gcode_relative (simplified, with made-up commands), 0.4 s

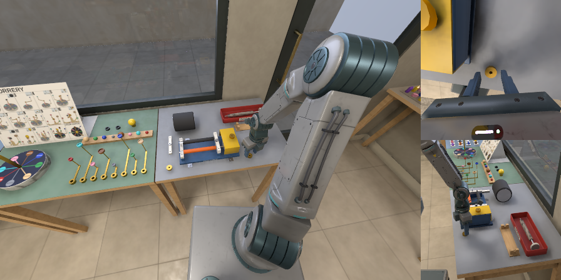R 440 -41 37, 0 0 -100, 45 -89 0, 42. Base. Camera -1 152 694, 62 2 -78, 2 -100 0

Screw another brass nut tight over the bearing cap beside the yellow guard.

G91 G1 X0.2 Y-0.5 Z-16.0
